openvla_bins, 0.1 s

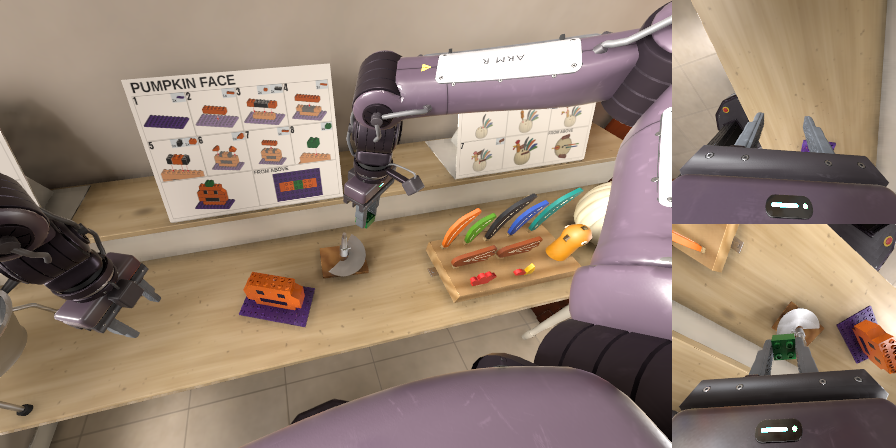R 67 -16 582, 1 65 76, -64 59 -49, 30. L -358 166 483, 1 64 77, 16 -76 63, 56. Base. Camera 606, 0 -65 -76

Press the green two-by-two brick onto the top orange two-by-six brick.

111 136 122 128 121 120 0 120 130 127 128 127 127 131 128 128 128
